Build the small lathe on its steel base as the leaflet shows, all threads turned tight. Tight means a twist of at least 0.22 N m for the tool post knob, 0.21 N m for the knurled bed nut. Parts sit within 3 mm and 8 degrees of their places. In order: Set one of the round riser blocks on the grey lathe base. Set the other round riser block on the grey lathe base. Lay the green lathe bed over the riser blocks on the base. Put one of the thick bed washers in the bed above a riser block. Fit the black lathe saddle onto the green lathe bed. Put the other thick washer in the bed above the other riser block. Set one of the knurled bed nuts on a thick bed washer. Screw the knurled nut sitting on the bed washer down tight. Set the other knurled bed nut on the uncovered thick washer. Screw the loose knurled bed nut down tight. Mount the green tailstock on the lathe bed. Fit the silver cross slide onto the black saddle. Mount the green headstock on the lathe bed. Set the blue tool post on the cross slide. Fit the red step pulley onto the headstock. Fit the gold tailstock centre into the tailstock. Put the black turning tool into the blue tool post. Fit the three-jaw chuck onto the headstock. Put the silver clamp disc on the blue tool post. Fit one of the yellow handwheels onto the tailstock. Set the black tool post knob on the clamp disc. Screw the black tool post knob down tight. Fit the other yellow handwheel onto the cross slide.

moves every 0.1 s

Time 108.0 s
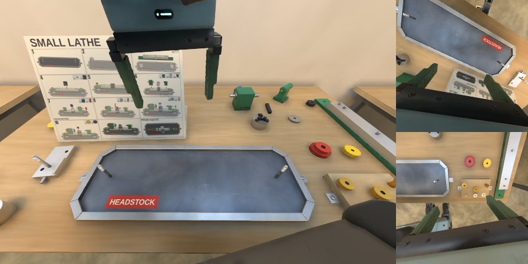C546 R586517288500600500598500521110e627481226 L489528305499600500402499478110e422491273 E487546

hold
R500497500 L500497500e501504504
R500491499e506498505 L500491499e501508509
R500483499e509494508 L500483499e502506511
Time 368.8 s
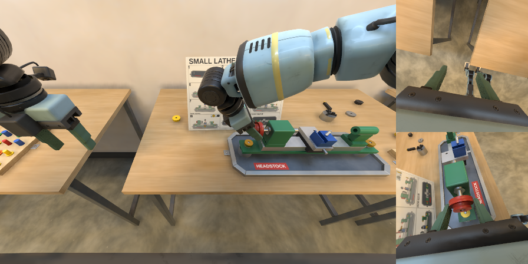C546 R549574330571571499499500400052e570502295 L425560303500600500600500500069e364522260 E500546

R507502500
R507501500
hold
hold
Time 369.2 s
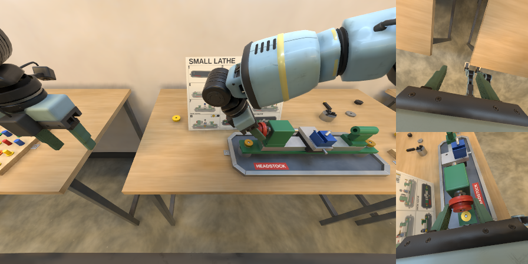C546 R551575330571571499499500400052e572502295 L425560303500600500600500500069e364522260 E500546

hold
R504499500
R509499500
R511500500
R509500500
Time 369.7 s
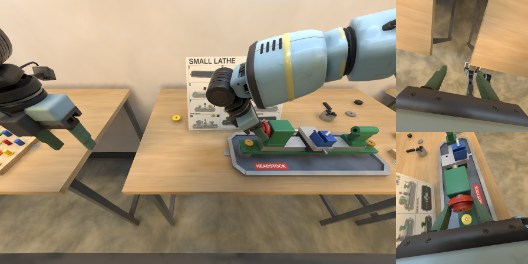C546 R554575330571571499499500400052e575501295 L425560303500600500600500500069e364522260 E500546

R506499500
R504499500
hold
R504500500
hold
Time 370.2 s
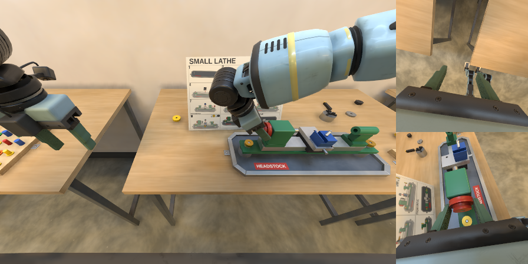C546 R556574330570571499499500400052e577501294 L425560303500600500600500500069e364522260 E500546

hold
R502500500
R501500500500500499515
hold
hold
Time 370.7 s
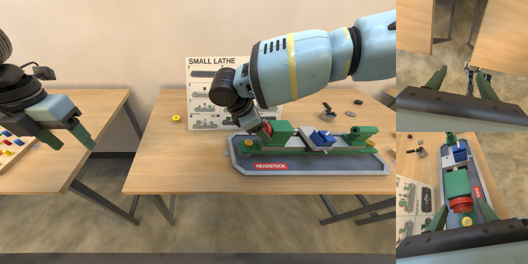C546 R556574330571571499499500400067e576501294 L425560303500600500600500500069e364522260 E500546

hold
R499499500
R497490500e497493497
R494481500e496489495
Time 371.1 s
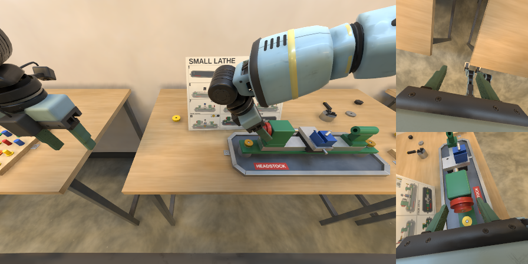C546 R555572330571570499499500400067e575500294 L425560303500600500600500500069e364522260 E500546

R493476500e496487494
R496477500499499500500
R510482503495494500500
R526490506490488500469
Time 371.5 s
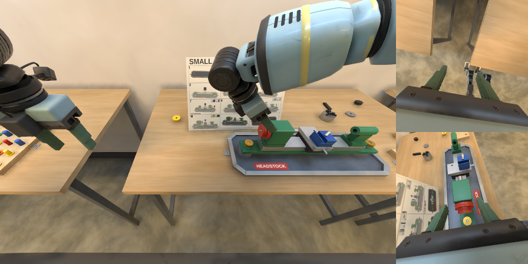C546 R557563331571571500505495400067e576496292 L425561304500600500600500500069e364522260 E500546

R542494509485481499500
R551496511481477498500e537499488
R555498511480476498500e537499485
R555498512480475498500e537501484
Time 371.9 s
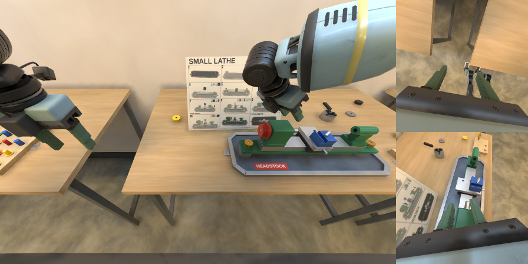C546 R578562335572570504536468412036e591495286 L425560303500600500600500500069e364522260 E500546

R555499511480475497500e540509485
R555499512480475496500e541515485
R556501511480476496500e540520485
R555500511480476496500e539522483
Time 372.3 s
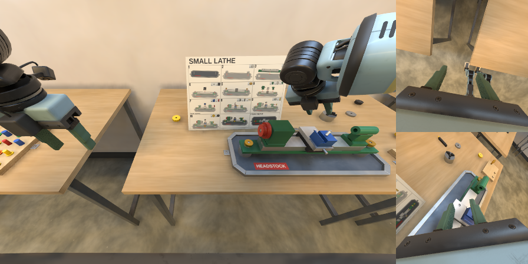C546 R602561340572568509560444444036e608501280 L425560303500600500600500500069e364522260 E500546

R556500510479476495500e535521482
R556500508479476495500e532520480
R556501506479476494500e530521479
R556502505480475494500e529524478
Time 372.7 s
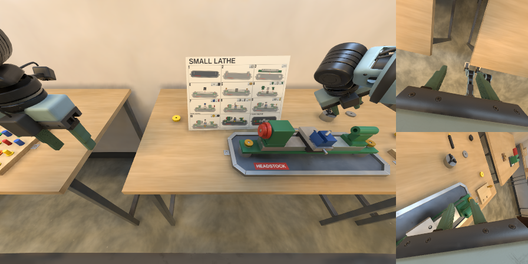C546 R626562343573567513568428487036e623510271 L425560303500600500600500500069e364522260 E500546

R556502502479475494500e527523476
R556502500479476493500e524522476
R556502498480477492500e520518477
R556503496479477492500e519518474
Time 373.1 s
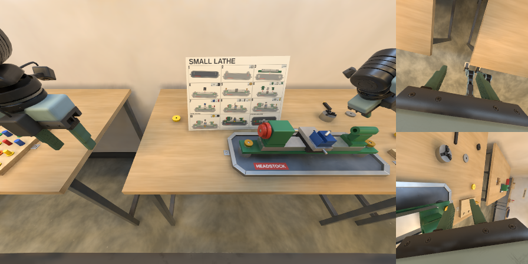C546 R651563343574565518558425533036e633519261 L425560304500600500600500500069e364522260 E500546

R556505493479477492500
R555504491479477492500
R554504489480477491500
R554505488480478491500
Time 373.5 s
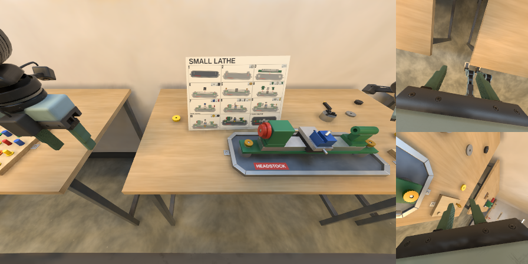C546 R674565338575563522533436570036e639525250 L425560303500600500600500500069e364522260 E500546

R554506487479478491500
R555505487479478490500
R555506486480479490500
R554507486480479490500
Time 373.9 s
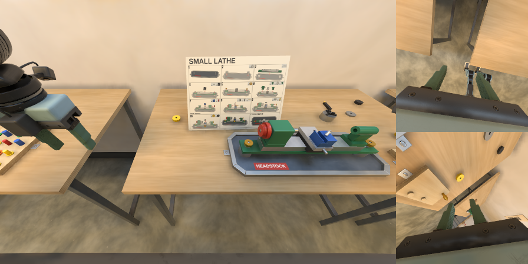C546 R698568332575561526500460592036e643530242 L425560303500600500600500500069e364522260 E500546

R553509486479479489500
R552511487480480489500
R549517488481481490500
R544521489483484491500
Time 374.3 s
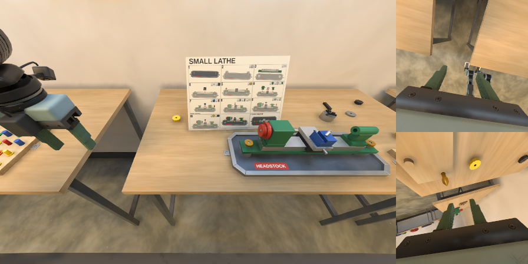C546 R719574326575559530470490595036e643532241 L425560303500600500600500500069e364522260 E500546

R530523493489489493500
R516522497494493496500
R505516500
R500507501
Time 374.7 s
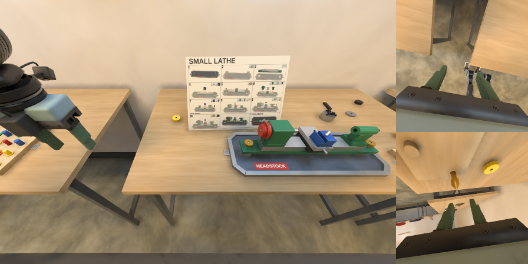C546 R726581325575558532461500592036e642534244 L425560303500600500600500500069e364522260 E500546

R499502501
hold
hold
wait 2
R498505497
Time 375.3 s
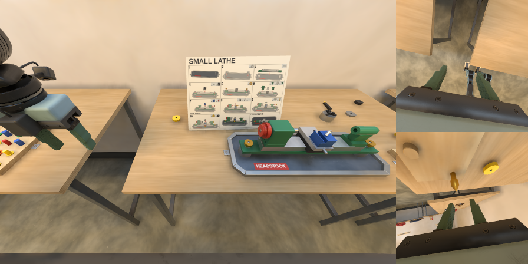C546 R726582325575557532461500592036e642535244 L425560303500600500600500500069e364522260 E500546

R496512494
R497520494
R499524497
R500521499
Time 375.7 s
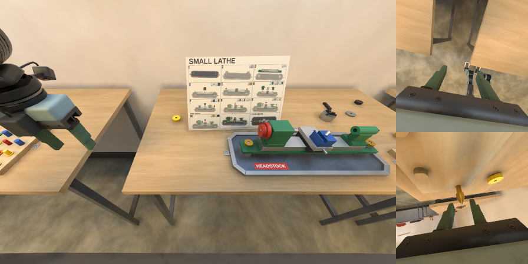C546 R725590323575557532461500592036e643536243 L425560303500600500600500500069e364522260 E500546

R500514500
R500507500
hold
hold
R500500500500500500464
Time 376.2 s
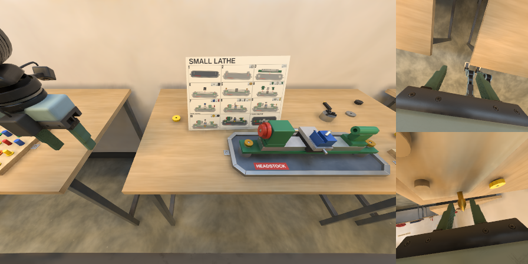C546 R725593323575557532461500592036e642537244 L425560303500600500600500500069e364522260 E500546

hold
hold
hold
hold
hold
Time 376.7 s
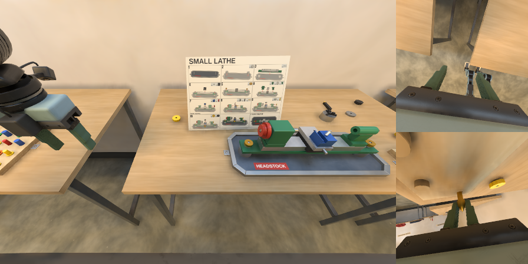C546 R725593323575557532461500592017e642537244 L425560303500600500600500500069e364522260 E500546

R500490500
R499478500
R497463500502502501500
R493453500504504502500
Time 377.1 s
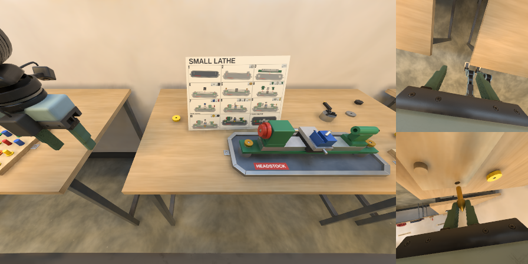C546 R724587323575558532462500592017e643536241 L425560303500600500600500500069e364522260 E500546

R484450501509509506500
R476455502514514509500
R470465502518518511500
R466476502520520512500
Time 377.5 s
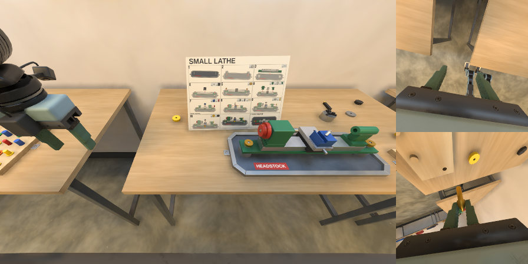C546 R715566323574560529481477596017e644533236 L425560303500600500600500500069e364522260 E500546

R464485502521522512500
R464492502521523513500
R464497503521523513500
R464499503521523512500
